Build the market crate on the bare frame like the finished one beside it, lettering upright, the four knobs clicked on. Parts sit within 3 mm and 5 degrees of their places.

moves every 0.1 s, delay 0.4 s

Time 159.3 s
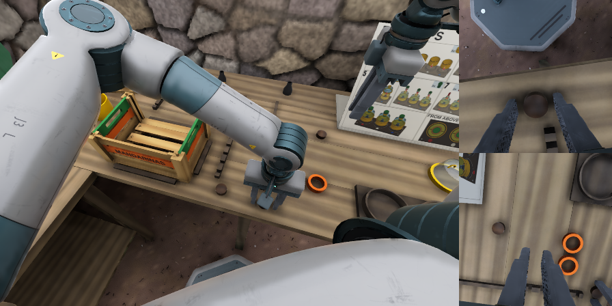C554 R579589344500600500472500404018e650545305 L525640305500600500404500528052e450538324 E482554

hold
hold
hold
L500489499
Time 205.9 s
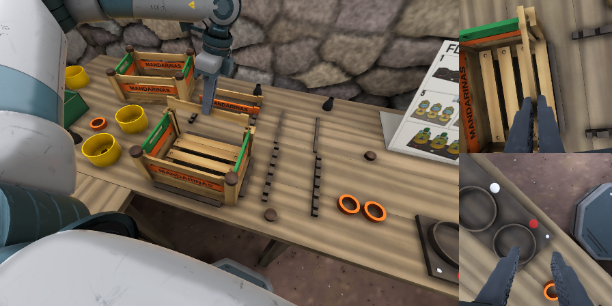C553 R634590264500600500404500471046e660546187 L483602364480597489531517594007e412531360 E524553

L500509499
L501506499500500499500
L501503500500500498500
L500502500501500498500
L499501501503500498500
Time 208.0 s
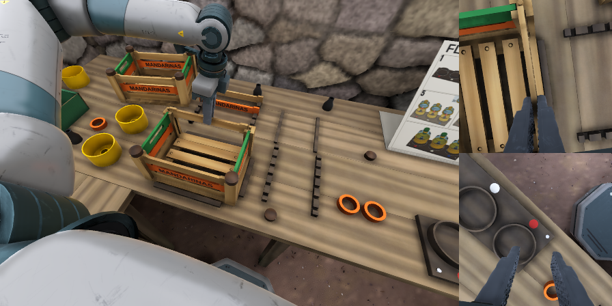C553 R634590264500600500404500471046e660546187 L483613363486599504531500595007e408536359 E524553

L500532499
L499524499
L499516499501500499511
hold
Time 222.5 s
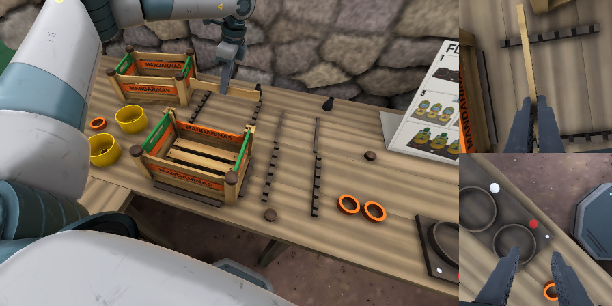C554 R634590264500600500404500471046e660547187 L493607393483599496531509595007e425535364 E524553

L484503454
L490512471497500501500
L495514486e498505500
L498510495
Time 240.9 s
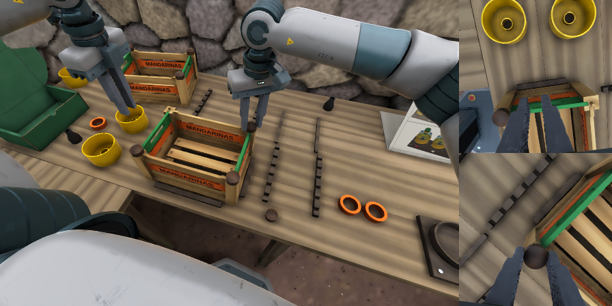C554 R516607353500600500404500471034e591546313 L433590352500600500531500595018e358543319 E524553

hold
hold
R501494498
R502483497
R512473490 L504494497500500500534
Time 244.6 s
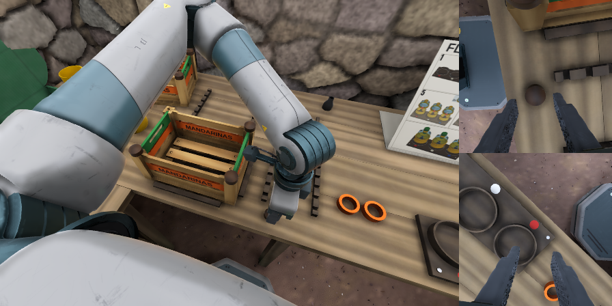C553 R634589264500600500404500471046e660547187 L529630299500600500531500595052e478537362 E524553

L497499500
R497499500 L498500500
hold
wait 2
L499507499
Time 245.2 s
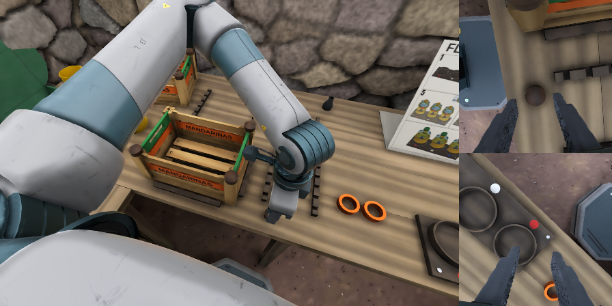C553 R634590264500600500404500471046e660547188 L528630299500600500531500595052e478537362 E524553

L499515499
L499522499
L499523499
L499520499
L499514499
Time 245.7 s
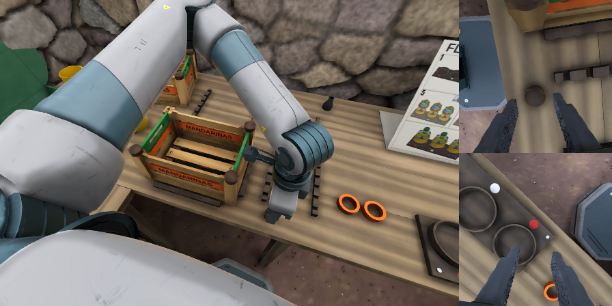C553 R633590264500600500404500471046e660547188 L528632299500600500531500595052e478539362 E524553

hold
hold
L499500500
L499500500500500499460
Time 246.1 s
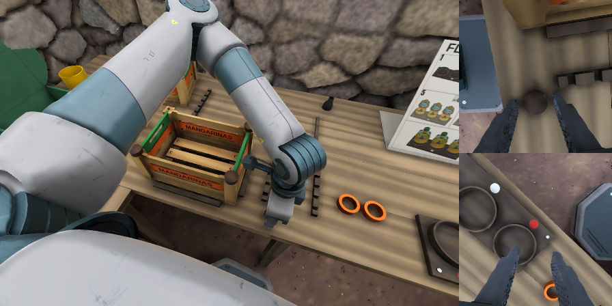C553 R633590264500600500404500471046e660547188 L528639299500600500531500595052e479545362 E524553

L499500500500499499460
L499499499500500500460
L499499499500500500490
L499499499500500500490
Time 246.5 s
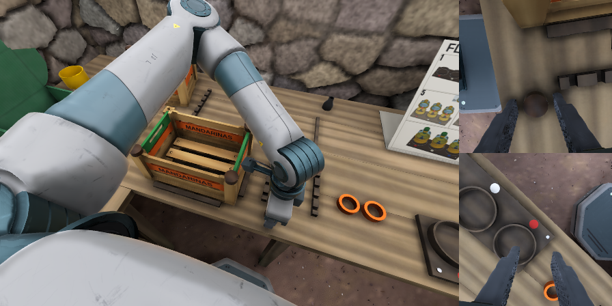C553 R633590264500600500404500471046e660547188 L528640299500600500531500595044e479546362 E524553

L499499500500500500490
hold
hold
hold
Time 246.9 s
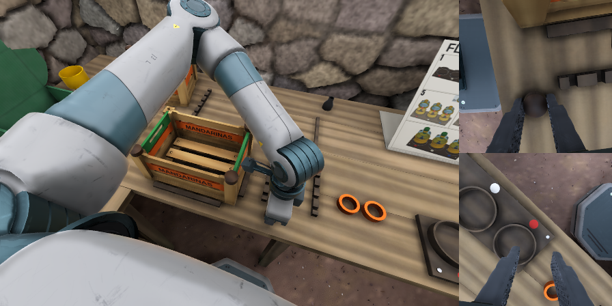C553 R633590264500600500404500471046e660547188 L529640299500600500531500595033e479546362 E524553

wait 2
L498489499e499489500
L498476499e498477499
L497455501
L495438503
L489427510
L480426517
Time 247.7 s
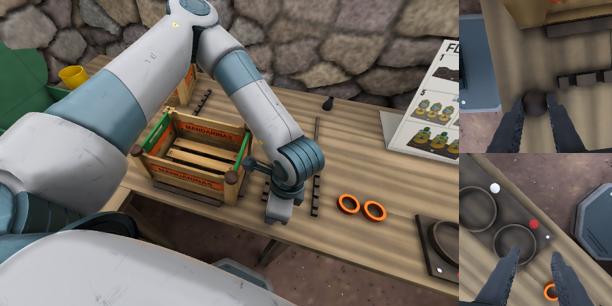C553 R633590264500600500404500471046e660547188 L528637299500600500531500595033e479543362 E524553

L468435529e434455501
L457446539e418467501
L448462548e407484501
L443475552e402500499
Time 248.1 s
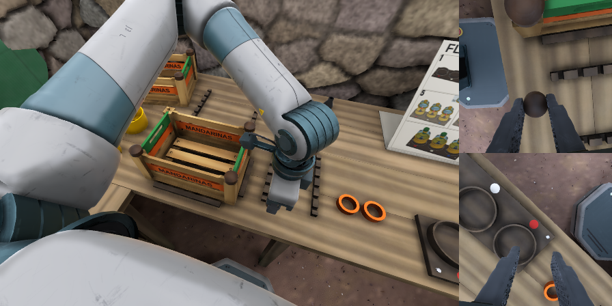C553 R633590264500600500404500471046e660547188 L526616302500600500531500595033e470526362 E524553

L440486555e403510494
L439492556e405516488
L439494557e410519482
L439495558e416520477
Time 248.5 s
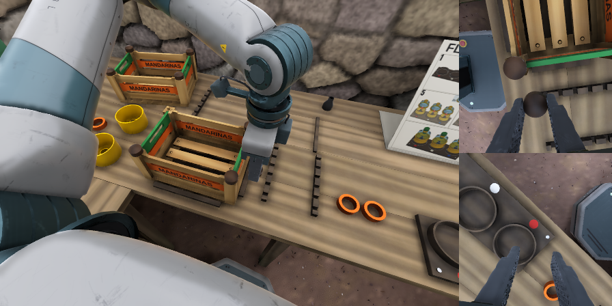C553 R633590264500600500404500471046e660547188 L510600317501600500531500595033e440518362 E524553

L439495558e423521473
L438495558e430520470
L438496558e438519469
L439496558
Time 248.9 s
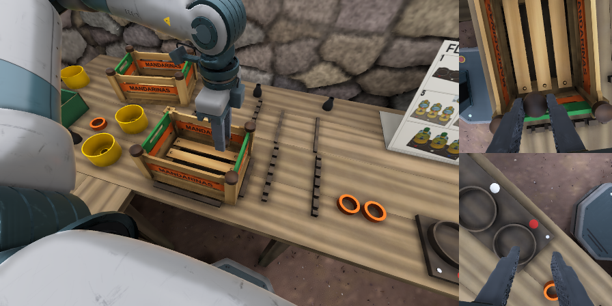C553 R634590264500600500404500471046e660547187 L491598336501600499531501595033e408524357 E524553

L439498557
L442502555
L450511547
L461520536
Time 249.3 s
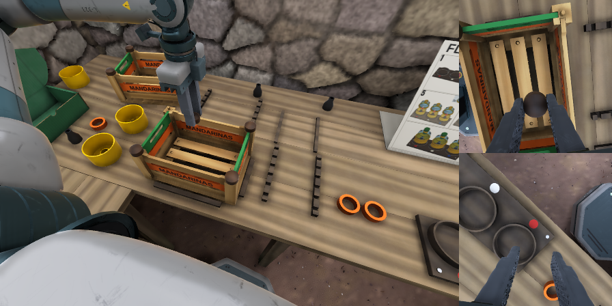C553 R634590264500600500404500471046e661547187 L471596355501600499531501595033e386531346 E524553

L476523522
L489521510
L497513503
L499506500
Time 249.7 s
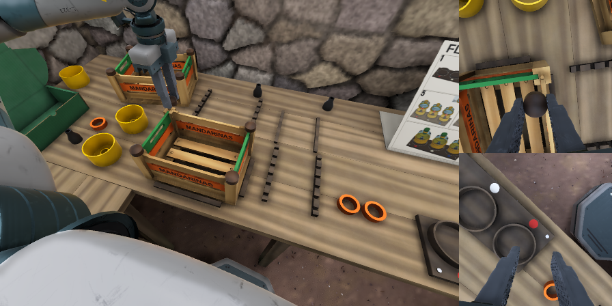C553 R634590264500600500404500471046e661547187 L454599372501600499531501595033e375537339 E524553

hold
hold
hold
L500501500
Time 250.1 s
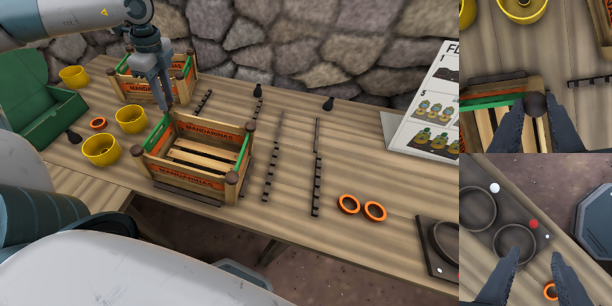C553 R634590264500600500404500471046e661547187 L451604374500600500531500595033e374540338 E524553

L501503500
L501506499
L501507499
L500508499
L499508499e500499500
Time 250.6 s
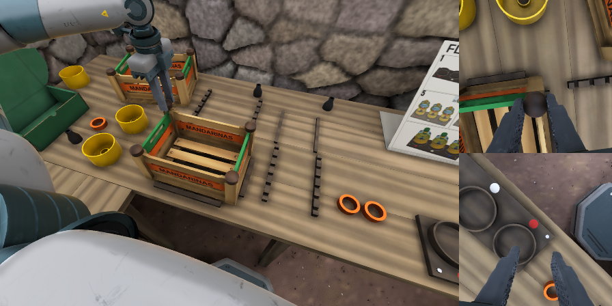C553 R634590264500600500404500471046e661547187 L451605374500600500531500595033e374540338 E524553

L499506499
hold
hold
hold
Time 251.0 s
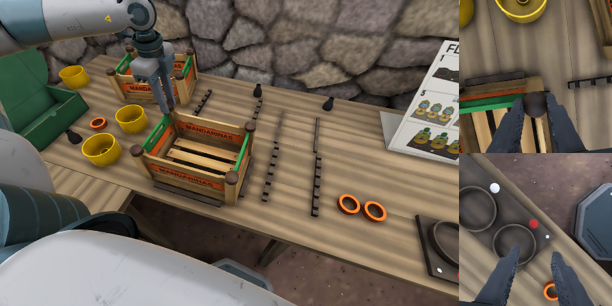C553 R634590264500600500404500471046e661547187 L451608374500600500531500595033e374541339 E524553

L499502499500499500510
hold
hold
hold
L500497499
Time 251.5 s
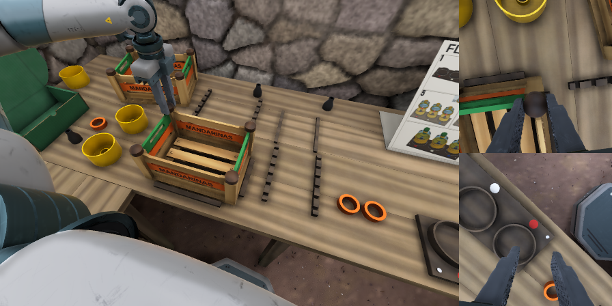C553 R634590264500600500404500471046e661547188 L451608375500600500531500595033e374540339 E524553

L500493499
L500489499
L499486500
L499485500
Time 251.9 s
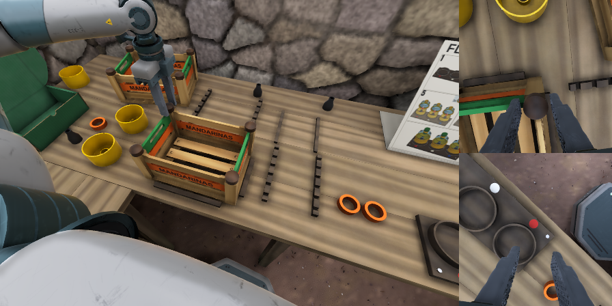C553 R634590264500600500404500471046e661547187 L451608374500600500530500595043e374540339 E524553

L499489499
hold
hold
L500499499500500500468
